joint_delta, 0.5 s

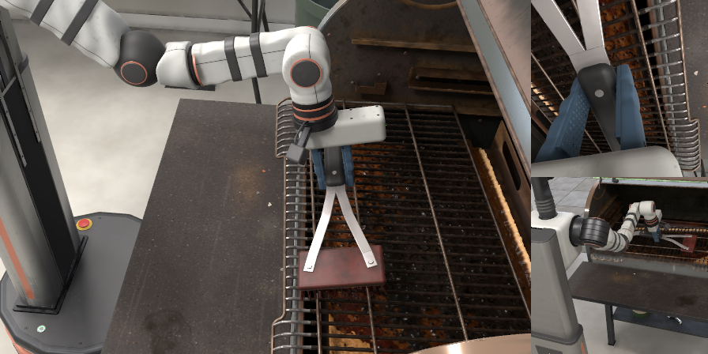R joints 44 0 60 -7 -91 -90, 584 -247 182, 24 -12 -96, -97 0 -24, 32. Torso joints 810. Camera 506 -912 805, -2 73 -69, 100 7 4

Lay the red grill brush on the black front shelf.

R388554700537389472468
